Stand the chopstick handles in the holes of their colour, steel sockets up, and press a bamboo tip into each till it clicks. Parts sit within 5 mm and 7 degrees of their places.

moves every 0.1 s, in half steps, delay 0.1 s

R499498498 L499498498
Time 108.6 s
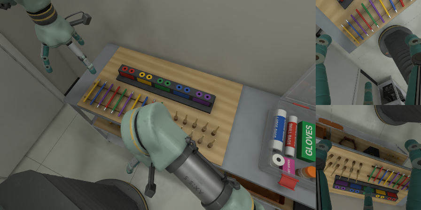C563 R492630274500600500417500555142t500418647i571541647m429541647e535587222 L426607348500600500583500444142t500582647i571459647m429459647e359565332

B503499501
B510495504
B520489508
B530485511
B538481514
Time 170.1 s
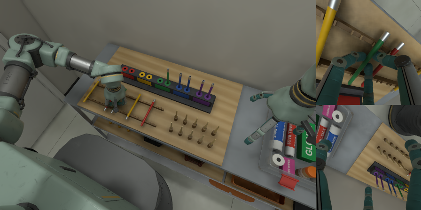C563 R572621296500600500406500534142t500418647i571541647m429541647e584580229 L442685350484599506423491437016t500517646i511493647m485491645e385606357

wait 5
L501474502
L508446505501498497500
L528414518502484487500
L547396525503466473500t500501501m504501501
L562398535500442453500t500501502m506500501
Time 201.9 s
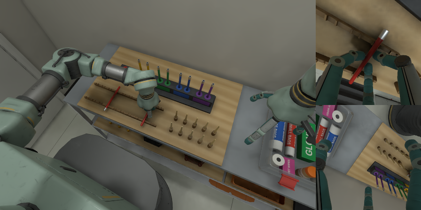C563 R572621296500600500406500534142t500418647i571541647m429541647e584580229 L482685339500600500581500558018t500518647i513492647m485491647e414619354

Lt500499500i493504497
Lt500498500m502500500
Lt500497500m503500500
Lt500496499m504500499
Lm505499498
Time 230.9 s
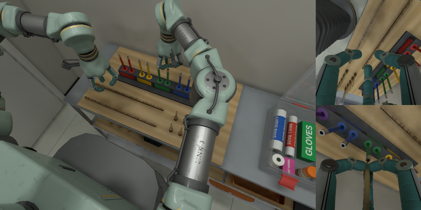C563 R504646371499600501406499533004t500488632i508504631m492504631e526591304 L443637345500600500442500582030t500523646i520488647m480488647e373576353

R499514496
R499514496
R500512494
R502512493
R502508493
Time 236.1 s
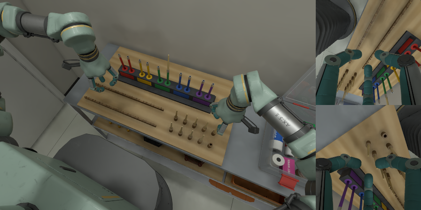C563 R553659311500600500400500491030t500477632i520511632m480512632e582598247 L443637344500600500442500582030t500523646i520488647m480488647e373577353

hold
hold
hold
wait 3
R498498501
R496498501
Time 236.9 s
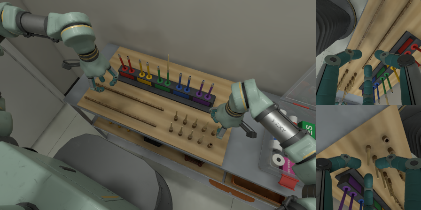C563 R554664310500600500400500491029t500477632i520511632m480512632e582601245 L443637344500600500442500582030t500523646i520488647m480488647e373577353

hold
R496496501
hold
hold
hold
R499502498t500501500
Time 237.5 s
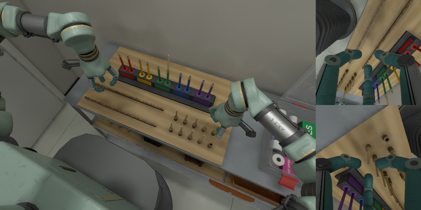C563 R554664311500600500400500491029t500477632i520511632m480512632e582601246 L443637344500600500442500582030t500523646i520488647m480488647e373577353

R497524497t500509500i492496500m507495500
R497550497t500512500i490494500m510494500
R497576497t500511500i490494500m510494500
R499588498t500500499i498499498m502499498
R499580496t500501500i498499500m502499500
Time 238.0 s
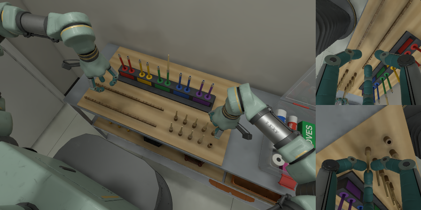C563 R553672310500600500400500491008t500489632i511506633m489506633e582605246 L443637344500600500442500582030t500523646i520488647m480488647e373577353

R499564496i498499499m502499499
R499540496499500498500t500504499i495497498m505497498
R497522499t500499500i499500500m501500500
R497508499t500501499i498499499m502499499
Rt500504498i496498498m504498498
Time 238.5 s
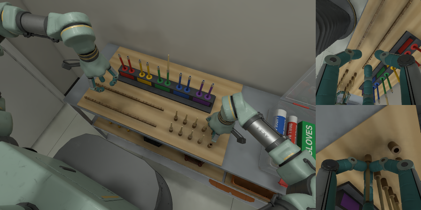C563 R553683310500600500400500491006t500488632i509505631m491505631e581612246 L443637344500600500442500582030t500523646i520488647m480488647e373577353

Rt500505497i495497496m505496496
hold
Rt500504498i495496497m505496497
hold
R499494498
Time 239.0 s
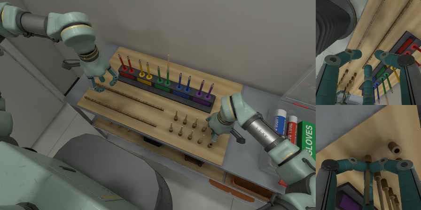C563 R553683310500600500400500491004t500489631i508505631m492505631e580612246 L443637344500600500442500582030t500523646i520488647m480488647e373577353

R499480498
R499460498
R499444498
R501438497
R513454500
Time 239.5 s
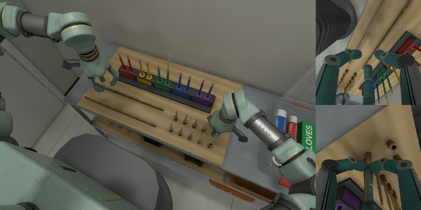C563 R553678310500600500400500491004t500489632i508505631m492505632e581610246 L443637345500600500442500582030t500523646i520488647m480488647e373577353

R529474502
R537504502
R537526502
R523544500
R513554500
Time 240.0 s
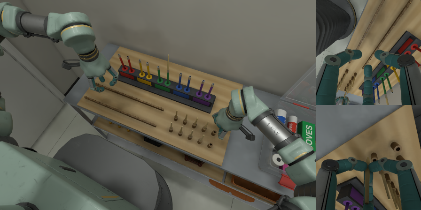C563 R559676311500600500400500491004t500489632i508505631m492505632e582607245 L443637344500600500442500582030t500523646i520488647m480488647e373577353

R503560497
R499562496
R499556496
R498548494
R499536496i497496497m504495496
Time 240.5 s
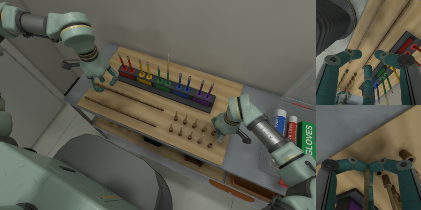C563 R560687311500600500400500491004t500489632i508505631m492505631e581613245 L443636344500600500442500582030t500523646i520488647m480488647e373577353

R499518496
R499480498
R499442498
R499396503
R492358507
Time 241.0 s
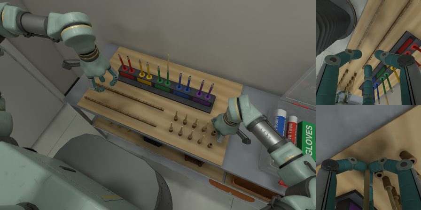C563 R560685311500600500400500491004t500488632i508504631m492505631e581614245 L443637345500600500442500582030t500523646i520488647m480488647e373577353

R473346525500504500500t500505497i497497498m504495497
R451348546500508500500
R427364573500514500500
R412382591500520500500
R400400606498522501500
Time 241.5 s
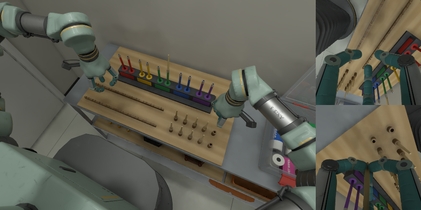C563 R553657319500600500400500495004t500488632i508504631m492505631e580599251 L443636344500600500442500582030t500523646i520488647m480488647e373577353

R395414615498524501500
R394426624500526500500
R395436627500528500500
R399448632502532499500
R406460634502534499500
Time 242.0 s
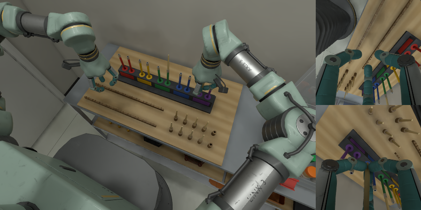C563 R533642343500600499401500513004t500488632i508504631m492505631e565590277 L443637345500600500442500582030t500523646i520488647m480488647e373577353

R418484621502534499500t500506496
R431508604502530499500
R454528568502522499500
R472538536
R490530512
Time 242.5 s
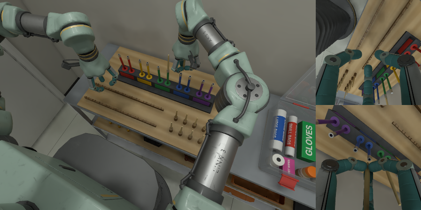C563 R518641364500600499405501532004t500489632i508504631m492505631e541588297 L442637345500600500442500582030t500523646i520488647m480488647e373576353

hold
hold
hold
hold
hold
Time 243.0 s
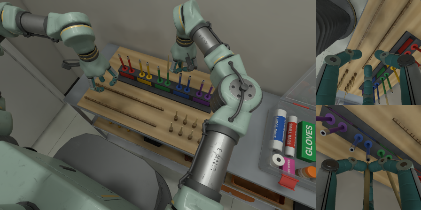C563 R517645365500600500406500534004t500489632i508504631m492505631e539590298 L443637345500600500442500582030t500523646i520488647m480488647e373576353

hold
R502498495
R504498494
hold
Ri498497499m503494497
hold
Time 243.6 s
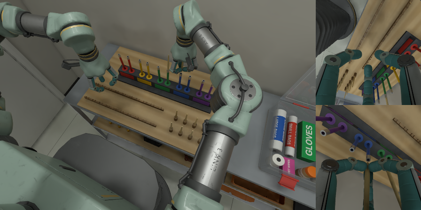C563 R518645365500600500406500534004t500489632i508504631m492505631e539590298 L443637345500600500442500582030t500523646i520488647m480488647e373577353

R501496496
hold
hold
R499502496503500501500
R498508494505500502500
